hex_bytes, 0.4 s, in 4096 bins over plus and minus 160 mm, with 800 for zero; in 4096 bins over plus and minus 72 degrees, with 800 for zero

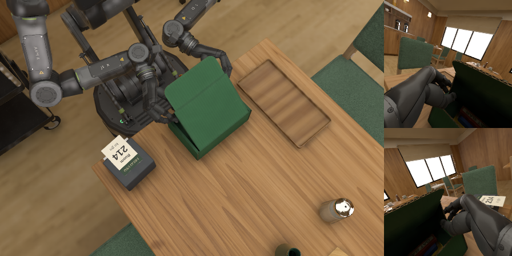R -63 1023 421, 75 44 -49, -39 -30 -87, 10, tips 20 35 124, 25 66 129, 4 55 122, -12 54 120, -28 54 109. L 85 1024 542, 32 43 -84, -93 30 -20, 11, tips 20 -32 124, 22 -63 129, 4 -54 123, -12 -55 120, -27 -55 109. Base. Camera 1891, -1 94 35, 100 1 0

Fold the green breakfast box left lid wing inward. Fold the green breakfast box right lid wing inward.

7DF824694800800800A917E07C38017B884E7E080085481B80085B7FF8008758007E07D5694800800800A997F08197FC7F178C7E98007AA80E7FF79580F8047B17F7800800800
